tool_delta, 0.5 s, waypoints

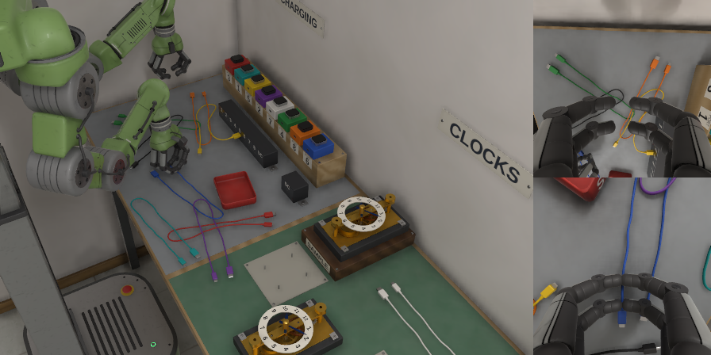R -280 1144 1284, 12 99 -9, -61 0 -79, 0, tips 18 -5 131, 18 6 132, -18 7 130, -18 -8 130. L -311 1016 1595, 0 100 0, 87 0 49, 16, tips 18 16 131, 18 -16 131, -18 -16 131, -18 16 131. Base. Camera 1966, 0 68 74, 100 1 0

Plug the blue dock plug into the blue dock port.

R596461458490499564500t500508495i500487492m500490494r500510494 L500500500500500500499t500500500i500500500m500500500r500500500 B500500500
